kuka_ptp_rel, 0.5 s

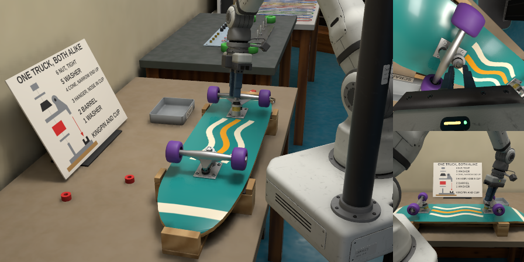R joints -2 36 101 13 55 88, 564 61 964, -19 17 -97, -98 5 20, 18. Torso joints 553. Base. Camera -651 718 1489, 83 -36 -43, -41 -91 -3

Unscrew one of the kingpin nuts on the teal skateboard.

PTP_REL {A1 0.04, A2 0.48, A3 0.61, A4 0.14, A5 -1.23, A6 3.09}
GRIP(10.1)
